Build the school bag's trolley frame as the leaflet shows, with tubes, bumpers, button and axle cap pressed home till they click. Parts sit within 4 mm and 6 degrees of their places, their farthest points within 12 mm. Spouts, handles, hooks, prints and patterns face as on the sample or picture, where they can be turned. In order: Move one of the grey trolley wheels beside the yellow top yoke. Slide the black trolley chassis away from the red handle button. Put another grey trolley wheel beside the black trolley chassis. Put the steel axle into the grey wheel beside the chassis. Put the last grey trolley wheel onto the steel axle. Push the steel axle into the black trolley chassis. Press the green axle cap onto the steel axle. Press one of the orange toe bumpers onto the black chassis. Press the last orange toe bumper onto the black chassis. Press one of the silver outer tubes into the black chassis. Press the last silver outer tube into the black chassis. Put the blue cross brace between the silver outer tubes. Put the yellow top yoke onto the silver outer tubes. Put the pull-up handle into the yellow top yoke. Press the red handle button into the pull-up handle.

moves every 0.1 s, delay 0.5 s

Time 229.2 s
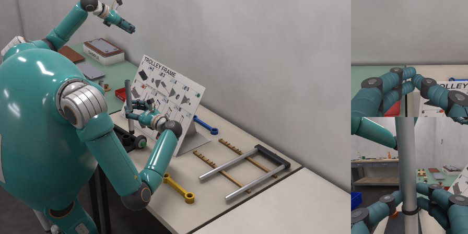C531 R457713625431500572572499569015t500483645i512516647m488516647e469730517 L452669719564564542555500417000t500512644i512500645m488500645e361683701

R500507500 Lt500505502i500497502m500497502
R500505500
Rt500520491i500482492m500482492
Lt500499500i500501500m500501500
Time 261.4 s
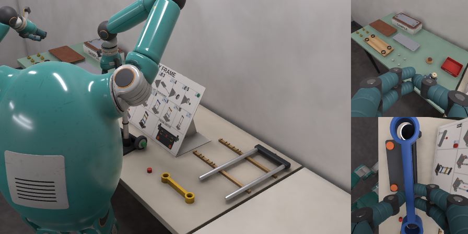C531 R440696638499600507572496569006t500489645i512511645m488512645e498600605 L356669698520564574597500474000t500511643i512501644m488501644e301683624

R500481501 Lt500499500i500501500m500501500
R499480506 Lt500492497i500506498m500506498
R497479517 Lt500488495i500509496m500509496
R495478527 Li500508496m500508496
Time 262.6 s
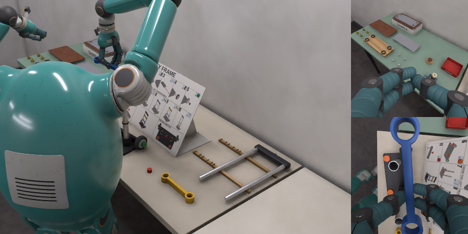C531 R437680654499600507572497569006t500489645i512512645m488512646e495599606 L356668698520564574597500474000t500511643i512501645m488501645e301683624

R502503495 Lt500498499i500502499m500502499
R504509484499501501500 Lt500505502i500496502m500496502
R506514475498501502500
R507517469498500502500e514498491 Li500497501
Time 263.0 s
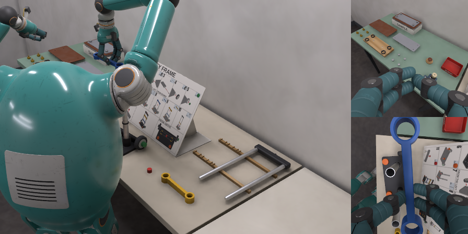C531 R437678657499600507572496569006t500489645i512512645m488512646e493600608 L356668698520564574597500474000t500510643i512501644m488501644e301683624

R507519469498500502500e513498491 Lt500499500i500501500m500501500
R506519473498500502500 Lt500492497i500506497m500506497
R504518481 Lt500488494i500509495m500509495
R502518491 Lt500490495
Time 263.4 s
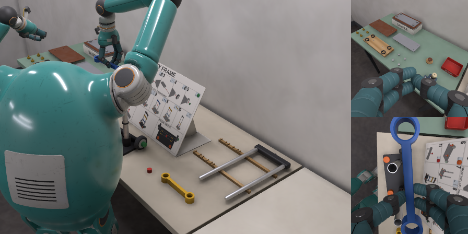C531 R438680652498600506573498569006t500489645i512512645m488512646e495600607 L356668698520564574597500474000t500511643i512501645m488501645e301683624

R500513498499500500500 Lt500497499i500502499m500502499
R500506500 Lt500505502i500497502m500497502
hold
Li500497501m500497501
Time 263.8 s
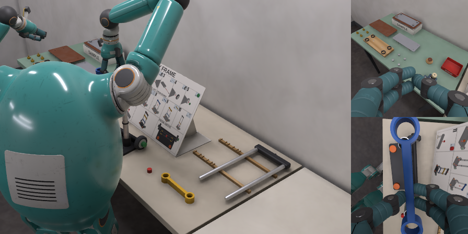C531 R441689639495600503573501569006t500489645i512512645m488512646e501600603 L356668698520564574597500474000t500510643i512501645m488501645e301683625

Lt500499500i500500499m500500499
R500501500 Lt500493497i500505497m500505497
R500504501 Lt500488494i500509495m500509495
R500507500 Lt500490495i500508496m500508496
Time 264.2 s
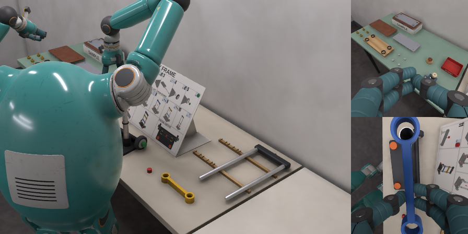C531 R441693638495600503573502569006t500489645i512512645m488512646e501601604 L356669698520564574597500474000t500511643i512501645m488501645e301683625

R500507500 Lt500497499i500502499m500502499
R500507500 Lt500504502i500497502m500497502
R500507500 Lt500505502i500496502m500496502
R500505500
Lt500499500i500501500m500501500
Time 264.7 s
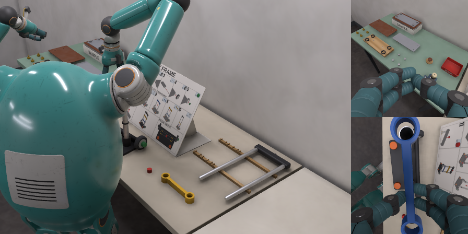C531 R441694638495600503573502569006t500489645i512512645m488512646e501602605 L356668698520564574597500474000t500510643i512501644m488501644e301683625

R500501500 Lt500492497i500506497m500506497
Lt500488494i500509495m500509495
Lt500490495i500508496
R499505500 Lt500498499i500502499m500502499
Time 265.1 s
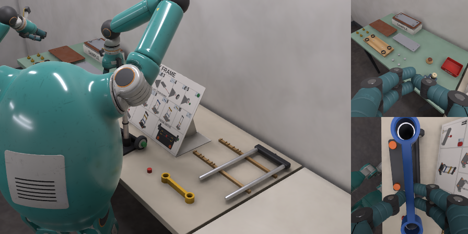C531 R441697638495600503573502569006t500489645i512512645m488512646e501603606 L356668698520564574597500474000t500512644i512500645m488500645e301683625

R499514500 Lt500505502i500496502m500496502
R500521500e495506508
R500522500e494507508
R500523500e495509509 Lt500499500i500501500m500501500
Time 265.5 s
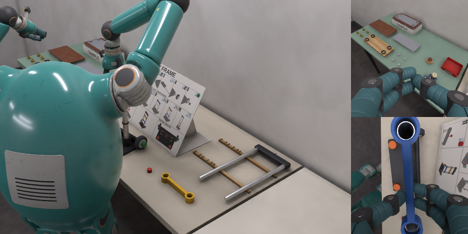C531 R441698638495600503573502569006t500489645i512512645m488512646e501603606 L356668698520564574597500474000t500510643i512502644m488502644e301683625

R500524500e495510510 Lt500493497i500506497m500506497
R500527500500500501500e495512511 Lt500488494i500509495m500509495
R499526500 Lt500490495i500508496m500508496
R499525499 Lt500497499i500502499m500502499
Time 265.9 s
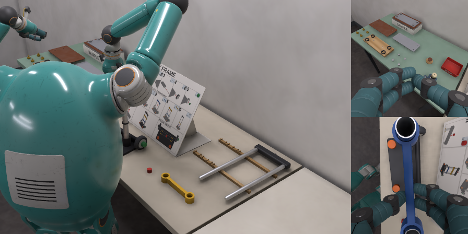C531 R441703638495600502573502569006t500489645i512512645m488512645e500605608 L356669698520564574597500474000t500512644i512500645m488500645e301683625

R499525499 Lt500504502i500497502m500497502
R499525500 Lt500505502i500496502m500496502
R500522500
R499518500 Lt500499500i500500499m500500499
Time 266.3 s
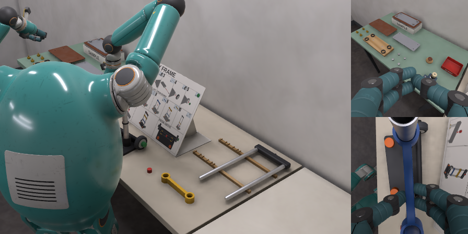C531 R441713638495600502573502569006t500489645i512512645m488512645e497609612 L356669698520565574597500474000t500510643i512502644m488502644e301684624

R499514499 Lt500493497i500506497m500506497
R499513500 Lt500488494i500509495m500509495
R500512500500499500500e495505504 Lt500490495
R500510500 Lt500497499i500502499m500502499
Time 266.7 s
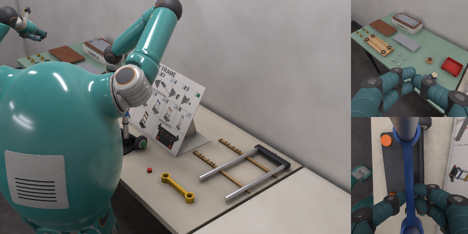C531 R441722638495600502573502568006t500489644i512512646m488512645e495614616 L356669698520565574597500474000t500512644i512500645m488500645e301683624

Lt500504502i500497502m500497502
R500508500 Lt500505502i500496502m500496502
hold
Lt500499500i500501500m500501500
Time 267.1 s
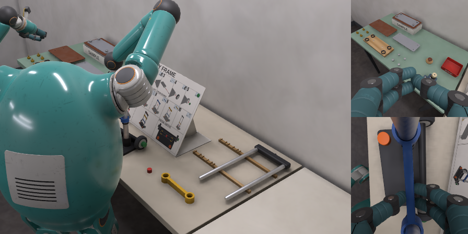C531 R441728638495600503573502568006t500489644i512512645m488512645e493618619 L356668698520564574597500474000t500510643i512502644m488502644e301683624

R500507500t500515493i500488496m500488496 Lt500492497i500505497m500505497
R500503499t500504498i500497499m500497499 Lt500488495i500509496m500509496
R500500499t500499500i500501500m500501500 Li500508496m500508496
R500500499t500498500i500502500m500502500 Lt500496498i500504498m500504498
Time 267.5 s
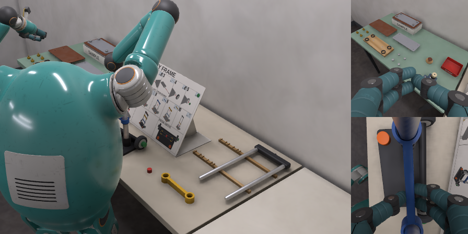C531 R441729638495600503572501569006t500490644i512512645m488512645e493618619 L356669698520565574597500474000t500512644i512500645m488500645e301683624

R500497499t500497500i500503500m500503500 Lt500502501i500498501m500498501
R500488499t500493500i500505500m500505500 Lt500505502i500496502m500496502
R500479500t500492500i500507500m500506500
R501476501t500493501i500506501 Lt500502501i500498501m500498501
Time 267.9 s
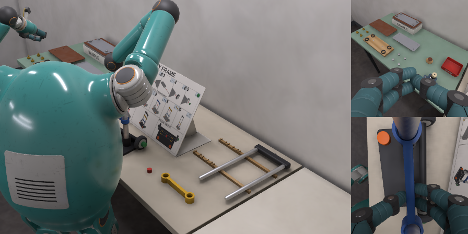C531 R441729638495600503572501569007t500489644i512513645m488513646e493617619 L356669698520565574597500474000t500509643i512502644m488502644e301683624

R501476500i500502501 Lt500495498i500504498m500504498
R500476500t500497501i500500501m500501501 Lt500488495i500509496m500509496
R500476500500501500500 Li500509495m500509495
R500476500e504487490 Lt500492496i500507497m500507497
